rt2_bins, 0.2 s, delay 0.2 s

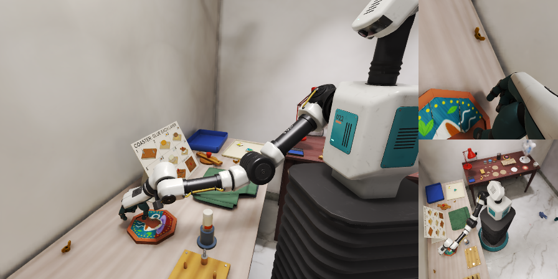R 692 -162 35, 7 -25 -96, 100 5 6, 32, tips 15 14 124, 15 79 125, 6 44 74, -10 40 66, -22 39 60. Base. Camera 524 539 588, -13 -93 -34, -99 12 4

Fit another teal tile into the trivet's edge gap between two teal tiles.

0 128 128 131 129 128 127 166 128 126 128 128 130 128 128 128 128 128 128 128 128 128 128 128 128 128
